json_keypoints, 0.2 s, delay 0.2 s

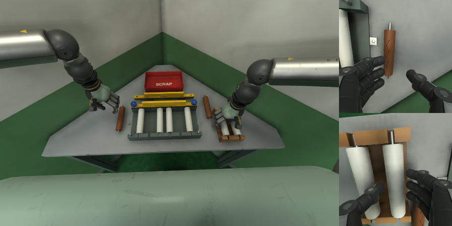R 415 -290 55, -1 0 -100, 0 100 0, 38, tips 0 -29 145, 23 27 146, 0 27 147, -23 27 147. L 474 275 125, 0 -1 -100, 0 100 -1, 37, tips 0 28 145, 23 -27 146, 0 -27 146, -23 -27 147. Base. Head -2 59. Camera 123 -3 641, 51 -2 -86, -3 -100 0
{"right": {"points": [415.5, -289.6, 175.3, 414.7, -319.1, 55.4, 414.6, -261.2, 55.2], "thumb": [0.0, -29.1, 145.2], "index": [23.0, 26.7, 146.4], "middle": [0.0, 26.6, 146.7], "ring": [-23.0, 26.5, 146.7]}, "left": {"points": [474.2, 276.3, 244.8, 473.7, 304.0, 124.6, 473.5, 246.6, 125.1], "thumb": [0.0, 28.5, 144.5], "index": [23.0, -26.8, 146.3], "middle": [0.0, -26.6, 146.4], "ring": [-23.0, -26.9, 146.7]}, "base": [0.0, 0.0, 0.000], "head": [-0.034, 1.027]}

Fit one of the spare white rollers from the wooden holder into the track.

{"right": {"points": [414.8, -289.5, 173.7, 414.1, -314.8, 53.8, 414.0, -265.1, 53.6], "thumb": [0.0, -23.1, 145.2], "index": [23.0, 22.7, 146.4], "middle": [0.0, 21.6, 146.7], "ring": [-23.0, 21.5, 146.7]}, "left": {"points": [474.2, 276.4, 244.8, 473.7, 304.2, 124.6, 473.5, 246.6, 125.1], "thumb": [0.0, 28.3, 144.4], "index": [23.0, -26.5, 146.2], "middle": [0.0, -26.3, 146.3], "ring": [-23.0, -27.0, 146.6]}, "base": [0.0, 0.2, 0.000], "head": [-0.036, 1.026]}
